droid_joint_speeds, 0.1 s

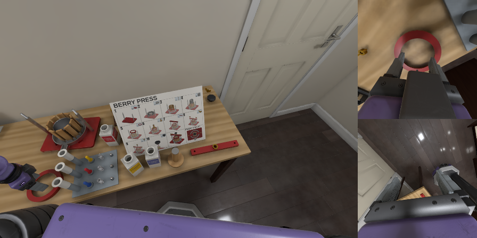R joints 147 68 29 53 -31 -118 -71, 450 -670 354, 0 0 -100, -100 6 0, 94. L joints 103 127 57 102 -79 -83 -26, 202 629 51, 0 0 -100, -49 -87 0, 66. Torso joints 796. Base. Head 6 54. Camera 122 7 722, 58 6 -81, 10 -100 0

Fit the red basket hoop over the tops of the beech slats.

[0.01, 0.01, 0.00, 0.00, 0.00, 0.00, 0.00, 0.00, 0.08, -0.04, -0.22, -0.12, -0.12, 0.21, -0.11, 0.30, 0.000, 0.000, 0.000, 0.00, 0.00, 0.00]
